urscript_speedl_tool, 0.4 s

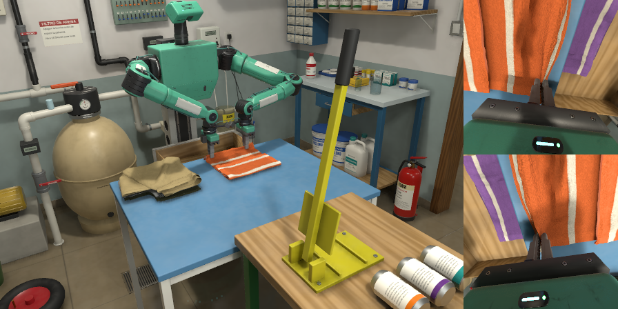R -139 740 1662, -2 100 3, 47 3 -88, 5. L 35 741 1756, 0 100 2, -48 -2 88, 4. Base. Camera 1586, -2 41 91, 100 5 0

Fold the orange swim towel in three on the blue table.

speedl(in_tool([-0.001, 0.054, -0.099, 0.30, 0.00, 0.00]), a=5) # right
rq_move(250) # right
speedl(in_tool([0.000, -0.055, -0.098, -0.28, -0.01, 0.00]), a=5) # left
rq_move(251) # left
set_base([0.000, 0.000, 0.000])
